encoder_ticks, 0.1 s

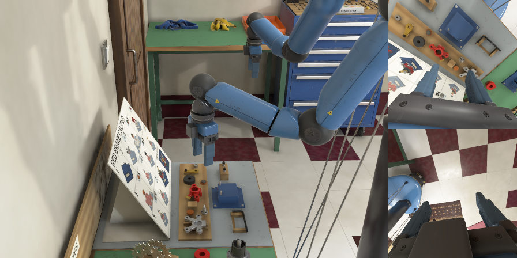R joints 72 27 75 0 -102 -72, 242 -704 175, 0 0 -100, 0 -100 0, 94. L joints -25 18 89 0 -108 52, 499 20 182, -1 0 -100, -46 89 0, 56. Torso joints 836. Base. Camera 556 1164 881, -2 -88 -47, -100 3 -1
2863,2350,2905,2047,889,1233,94,1765,2257,3064,2050,820,2641,56,836,0,0,2048

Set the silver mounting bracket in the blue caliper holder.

2863,2351,2905,2047,889,1233,94,1813,2228,3036,2047,882,2809,56,836,0,0,2048
